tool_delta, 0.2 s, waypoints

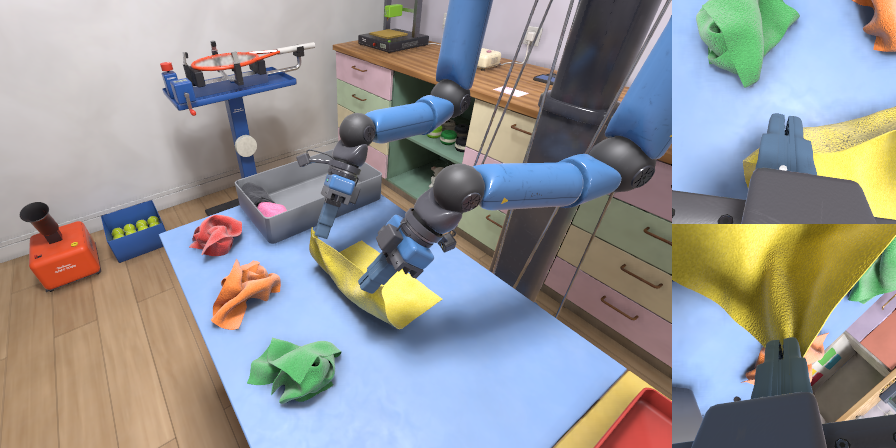R -45 498 613, -36 79 -50, 17 -47 -87, 2. L 44 485 448, -60 79 -13, -21 0 98, 2. Base. Camera 607, -2 62 79, 100 3 0

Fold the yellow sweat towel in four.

R526489494499500501498 L462505487500500500498 B500500500
